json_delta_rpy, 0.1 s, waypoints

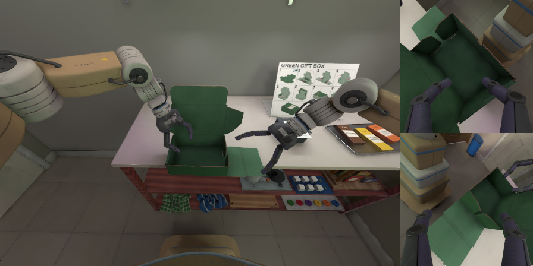R 395 -188 917, -12 70 -71, 68 57 45, 126, tips 0 -75 146, 0 74 147. L 449 63 913, -12 -38 -92, -77 62 -15, 59, tips 0 38 146, 0 -37 146. Base. Head 0 45. Camera 109 -1 1313, 70 0 -71, 0 -100 0

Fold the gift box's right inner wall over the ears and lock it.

{"right": {"position": {"x": 0.0, "y": -30.0, "z": 0.0}, "rotation": {"roll": -2.8, "pitch": -3.2, "yaw": 3.3}, "thumb": {"thumb_x": 0.0, "thumb_y": -0.4, "thumb_z": -0.6}, "index": {"index_x": 0.0, "index_y": -0.1, "index_z": 0.1}}, "left": {"position": {"x": 0.0, "y": -15.0, "z": -5.0}, "rotation": {"roll": -3.7, "pitch": 3.8, "yaw": 8.4}, "thumb": {"thumb_x": 0.0, "thumb_y": 0.2, "thumb_z": 0.0}, "index": {"index_x": 0.0, "index_y": -0.3, "index_z": 0.0}}, "base": {"forward": 0.1, "left": -0.1, "turn_left": 0.0}, "head": {"pan": 1.0, "tilt": 0.1}}
